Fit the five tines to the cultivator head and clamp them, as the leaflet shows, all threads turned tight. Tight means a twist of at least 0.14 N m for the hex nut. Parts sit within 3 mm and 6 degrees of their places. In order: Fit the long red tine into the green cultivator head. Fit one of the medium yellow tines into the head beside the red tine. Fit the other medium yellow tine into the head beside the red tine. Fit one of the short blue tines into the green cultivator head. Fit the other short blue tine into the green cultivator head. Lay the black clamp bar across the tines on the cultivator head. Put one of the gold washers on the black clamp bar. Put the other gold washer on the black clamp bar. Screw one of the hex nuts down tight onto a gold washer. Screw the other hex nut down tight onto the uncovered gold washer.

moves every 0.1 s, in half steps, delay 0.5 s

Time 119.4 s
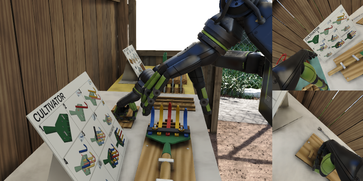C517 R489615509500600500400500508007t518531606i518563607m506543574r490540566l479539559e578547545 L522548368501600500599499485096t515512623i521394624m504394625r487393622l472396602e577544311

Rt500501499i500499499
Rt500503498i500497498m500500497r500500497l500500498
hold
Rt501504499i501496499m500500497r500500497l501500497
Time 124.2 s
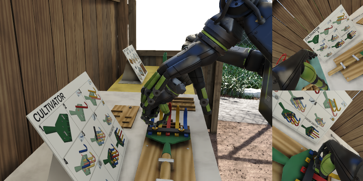C517 R517600462500600500401500515003t518534606i518558608m506545563r490542556l478542551e567534530 L522548368501600500599499484096t515512623i521394624m504394625r487393622l472396602e577543311

R504498499
hold
R504498502
R504498505
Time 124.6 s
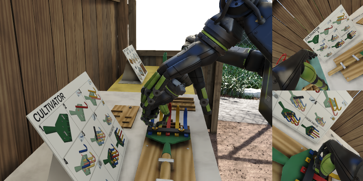C517 R517600462500600500401500515003t518534606i518558608m506545563r490542556l478542551e567535530 L522548368501600500599499484096t515512623i521394624m504394625r487393622l472396602e577543311

hold
R503500503
R501502502
hold
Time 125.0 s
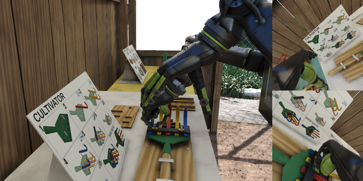C517 R517600462500600500401500515003t518534606i518558608m506545563r490542556l478542551e567535530 L522548368501600500599499484096t515512623i521394624m504394625r487393622l472396602e577543311

R501500502
hold
R503500500
hold
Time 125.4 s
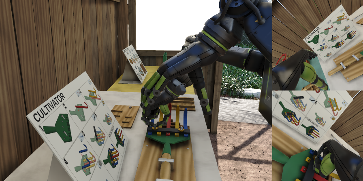C517 R517601462500600500401500515003t518534606i518558608m506545563r490542556l478542551e567535530 L522548368501600500599499485096t515512623i521394624m504394625r487393622l472396602e577543311

hold
R502500499t500502500i501497499
R502498496t500500501i500499500
R501498489t500498501i500502500e493494485
R503500485t500497501i499503500
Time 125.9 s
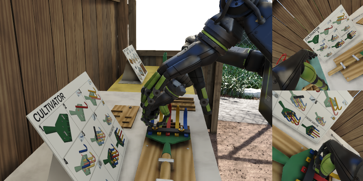C517 R517601462499600500401499515003t518534606i518558608m506545563r490542556l478542551e567535530 L522548368501600500599499484096t515512623i521394624m504394625r487393622l472396602e577543311

R510498487t501498499
R517496499t500499499i499502500m500499504r500500503l501498502
R518496524i500501500m500498507r500499504l501498503
R510498546i500501500m500498507r500498507l500498506
R488500549m500500506l500499505
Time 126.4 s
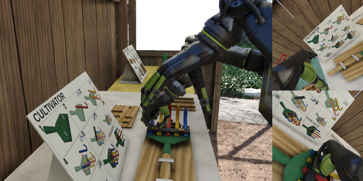C517 R517601460500600500401500515005t517532607i518560608m506545563r490542556l478542551e565535528 L522548368501600500599499484096t515512623i521394624m504394625r487393622l472396602e577543311

R476502530r500499504
R476498486l501500502e484498474
R488498455m500500502r500500502e474494456
R511496457500500500500
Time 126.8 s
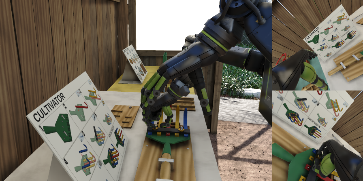C517 R519601461499600500401499514008t518531606i518565609m506543569r490541560l478540555e567535531 L522548367501600501599499485096t515512623i521394624m504394625r487393622l472396602e577543311

R528496474t506502499l500500501
R527500517
R514498545m500500501r500500501
R493498545
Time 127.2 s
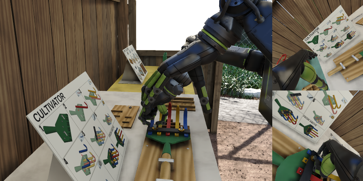C517 R516601464500600500401500515008t513530607i518562608m506544572r490540564l478539558e567535531 L522547369501600500599499484096t515512623i521394624m504394625r487393622l472396602e577543311

R477500522
R475500482e484496474
R487498453
R511496457
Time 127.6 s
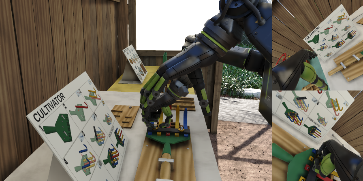C517 R519601462500600500401500515008t518532606i518565609m506544574r490540565l478539559e567535531 L521548367501600501599499485096t515512623i521394624m504394625r487393622l472396602e577543311

R528496477
R528500518
R514498545
R490498547
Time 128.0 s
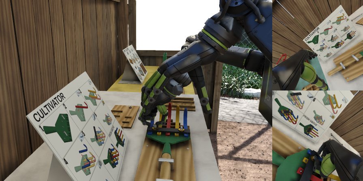C517 R516601464501600501401501515007t513530607i518562608m506544574r490540566l478539559e567535531 L522547368501600500599499484096t515512623i521394624m504394625r487393622l472396602e577543311

R476500528
R476498484e484498474
R490498454e474494456
R513498456e483496470
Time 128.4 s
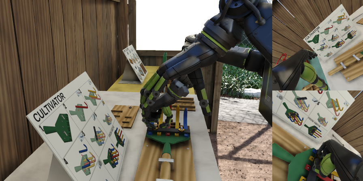C517 R519601461500600500401500514008t518532606i518565609m506544574r490540566l478539559e567535531 L521548367501600501599499485096t515512623i521394624m504394625r487393622l472396602e577543311

R531498472t507501500e495498491
R528500508t508501499e511498519
R515498543t502500500e524498538
R491500546t501500500
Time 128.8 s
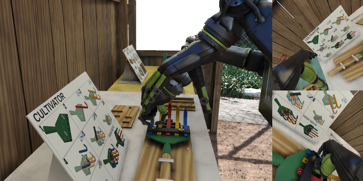C517 R515601463500600501401500516007t510531606i518562608m506544574r490540566l478539559e566535529 L522547369501600500599499484096t515512623i521394624m504394625r487393622l472396602e577543311

R476500528t499500500
R476498484
R490498454
R513498456
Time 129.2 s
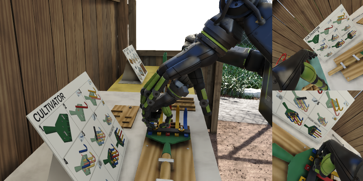C517 R519601462500600500401500514008t519532606i518565609m506544574r490540566l478539559e567534531 L521548366501600501599499485096t515512623i521394624m504394625r487393622l472396602e577543311

R528498477
R528500518t503502500e513492518
R516496547t501500500
R493498545
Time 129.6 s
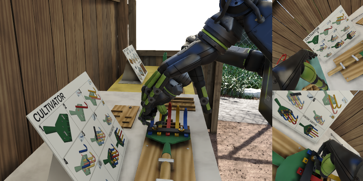C517 R516602463501600500401501515009t511529607i518562608m506544574r490540566l478539559e566535529 L522547369501600500599499484096t515512623i521394624m504394625r487393622l472396602e577543311

R475500520t499500500
R473498480
R487498453
R512498459t503502499
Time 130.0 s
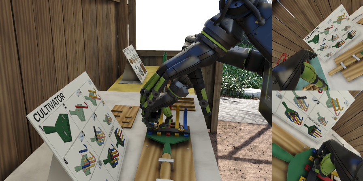C517 R519601462500600500401500515007t518532607i518565609m506544574r490540566l478539559e567534531 L521548367501600501599499485096t515512623i521394624m504394625r487393622l472396602e577543311

R529498478e497490490
R528498518t503502499e514492520
R514496545e524498538
R492500543
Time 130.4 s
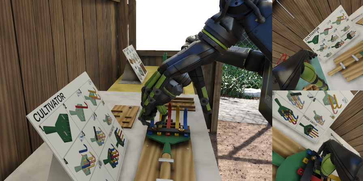C517 R516602462501600501401501515009t511529608i518562608m506544574r490540566l478539559e566535529 L522547368501600500599499484096t515512623i521394624m504394625r487393622l472396602e577543311

R475500520
R475500482
R490498454
R513496456
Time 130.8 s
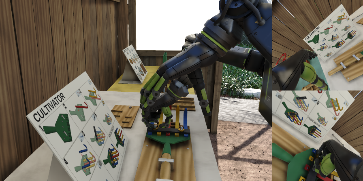C517 R519601463500600500401500515007t518532606i518565609m506544574r490540566l478539559e568534531 L521548367501600501599499485096t515512623i521394624m504394625r487393622l472396602e577543311

R528496477
R527498519e514492520
R516498547e524492535
R491498546
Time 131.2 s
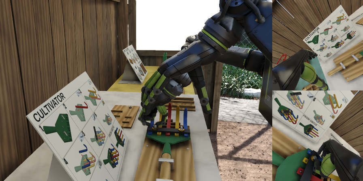C517 R516602462501600501401501515008t512530608i518562608m506544574r490540566l478539559e566535529 L522547368501600500599499484096t515512623i521394624m504394625r487393622l472396602e577543311

R476498528t499500500
R476498484
R489500452
R513500456
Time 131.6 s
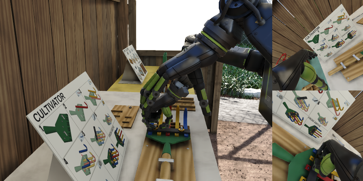C517 R519602462500600500401500514007t518532606i518565609m506544574r490540566l478539559e567534530 L521548367501600501599499485096t515512623i521394624m504394625r487393622l472396602e577543311

R532500473t507501501
R528498508t508502500
R513498541t503500500e523492533
R491498546
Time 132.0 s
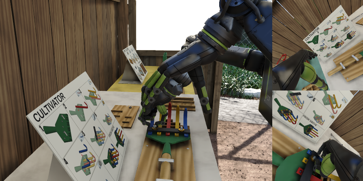C517 R515602463500600501401500516007t509531606i518562608m506544574r490540566l478539559e566535529 L522547369501600500599499484096t515512623i521394624m504394625r487393622l472396602e577543311

R477498529
R476498486t499500500
R489500455t499500500
R513498456
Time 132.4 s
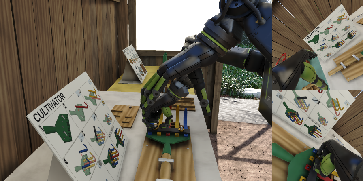C517 R519602460500600500401500514007t517532607i518564609m506544574r490540566l478539559e566535529 L521548367501600501599499485096t515512623i521394624m504394625r487393622l472396602e577543311

R528496477t507502498
R525498518
R514498545t501501500e525492539
R493500545
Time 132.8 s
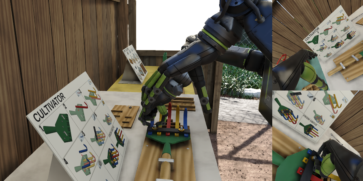C517 R516602463501600500401501515008t512530608i518562608m506544574r490540566l478539559e566535529 L522547369501600500599499484096t515512623i521394624m504394625r487393622l472396602e577543311

R475498520t499500500i500497499
R475498479
R490498454
R512498459
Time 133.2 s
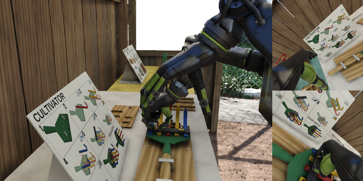C517 R519602463500600500401500515007t518532606i518564609m506544574r490540566l478539559e567534531 L521548367501600501599499485096t515512623i521394624m504394625r487393622l472396602e577543311

R526496478t507503499
R528500518
R519498544t501500500e525494539
R512500542i500499499
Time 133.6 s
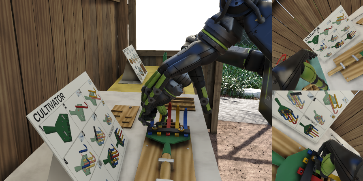C517 R516602462501600501401501515008t512529608i518562608m506544574r490540566l478539559e566535529 L522547368501600500599499484096t515512623i521394624m504394625r487393622l472396602e577543311

Rt499500500i500497499
R504498505i500498499
Ri500499500
hold
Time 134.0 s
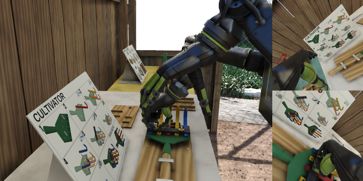C517 R519602462500600500401500515007t518532607i518565609m506544574r490540566l478539559e567535531 L521548367501600501599499485096t515512623i521394624m504394625r487393622l472396602e577543311

hold
R483498504498494501500
R467498501498486501500
R474498478500482500500
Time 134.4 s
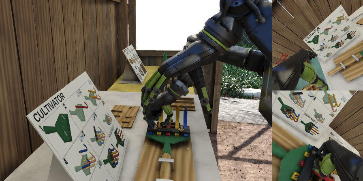C517 R520602465500600500401500515006t517532607i518562608m506544574r490540566l478539559e569534533 L522547368501600500599499484096t515512623i521394624m504394625r487393622l472396602e577543311

R494498455500484500500
R515496462498484501500
R530498486498484501500t505503498e508492509
R525500526500482500500t502501499
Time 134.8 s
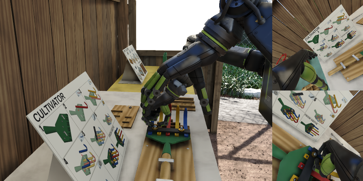C517 R516602465500600500401500510006t517532607i518562608m506544574r490540566l478539559e569535533 L522548368501600500599499485096t515512623i521394624m504394625r487393622l472396602e577544311

R507498549500482500500
R482498541500486500500
R470500514500486500500t499500500
R482498476500484500500
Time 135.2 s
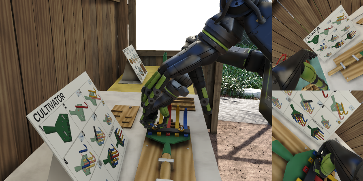C517 R518602459500600500400500499006t517532607i518562608m506544574r490540566l478539559e567536530 L522548368501600500599499484096t515512623i521394624m504394625r487393622l472396602e577544311

R504498452500482500500
R527498464498482501500e495494491
R541498484498482501500t507501500
R526498515500482500500t508501500
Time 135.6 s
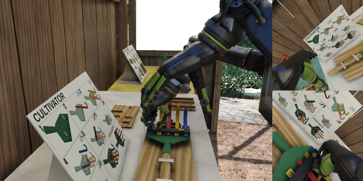C517 R516602465500600500401500485006t518532606i518562608m506544574r490540566l478539559e572536537 L522547368501600500599499484096t515512623i521394624m504394625r487393622l472396602e577543311

R495498544500484500500t503500500
R471500537500486500500t501500500
R457500523501488502500
R481502490497486500500
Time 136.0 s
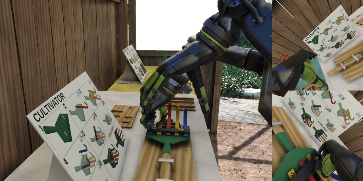C517 R518602460500600500403500474006t514532606i518562608m506544574r490540566l478539559e571535536 L521548369501600500599499484096t515512623i521394624m504394625r487393622l472396602e577543311

R514500460498484501500
R535496471500484500500
R540496492500484500500e514490514
R513496525500484500500t504500500
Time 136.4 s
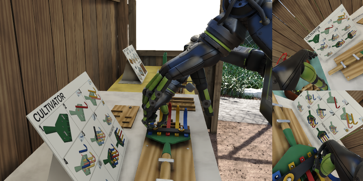C517 R515602464500600500408500460007t518531607i518562608m506544574r490540566l478539559e574536540 L522547367501600500599499485096t515512623i521394624m504394625r487393622l472396602e577543311

R484498540500484500500t501500500
R463500528500486500500i500499499
R466502502500486500500i500497499
R496500470500484500500
